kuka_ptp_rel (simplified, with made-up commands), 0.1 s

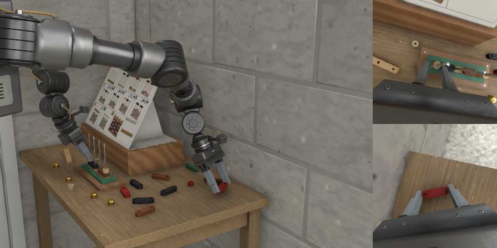R joints 79 28 -123 55 -67 -11 33, 591 -480 30, 2 -47 -88, -100 -4 0, 64. L joints 86 3 -125 100 -45 -36 -23, 511 7 64, 43 -19 -88, -41 -91 0, 31. Torso joints 775. Camera -582 -1118 589, 81 53 -26, 54 -84 -1

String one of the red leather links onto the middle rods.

R: PTP_REL {A1 1.96, A2 0.68, A3 0.83, A4 6.14, A5 -2.19, A6 -1.97, A7 2.22}
R: GRIP(53.2)
L: PTP_REL {A1 0.65, A2 1.89, A3 0.41, A4 1.08, A5 -1.99, A6 -0.28, A7 3.44}
L: GRIP(33.8)
